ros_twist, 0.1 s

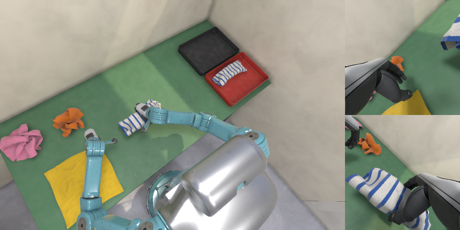R 500 -33 961, 0 0 -100, 100 0 0, 67, tips 15 5 125, 21 86 125, 4 87 125. L 552 226 902, 0 0 -100, -100 0 0, 30, tips 15 -24 124, 21 -69 126, 4 -70 125. Base. Camera 163 191 1939, 23 -34 -91, -62 -77 13

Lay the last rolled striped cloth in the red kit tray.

right_twist: {linear: {x: -0.056, y: -0.090, z: -0.077}, angular: {x: 0.00, y: 0.00, z: 0.00}}
right_gripper: {position: 0.052}
right_thumb: {thumb_x: 0.000, thumb_y: 0.000, thumb_z: 0.000}
right_index: {index_x: 0.000, index_y: 0.000, index_z: 0.000}
right_middle: {middle_x: 0.000, middle_y: 0.000, middle_z: 0.000}
left_twist: {linear: {x: 0.000, y: 0.000, z: 0.000}, angular: {x: 0.00, y: 0.00, z: 0.00}}
left_gripper: {position: 0.030}
left_thumb: {thumb_x: 0.000, thumb_y: 0.000, thumb_z: 0.000}
left_index: {index_x: 0.000, index_y: 0.000, index_z: 0.000}
left_middle: {middle_x: 0.000, middle_y: 0.000, middle_z: 0.000}
cmd_vel: {linear: {x: 0.000, y: 0.000}, angular: {z: 0.00}}
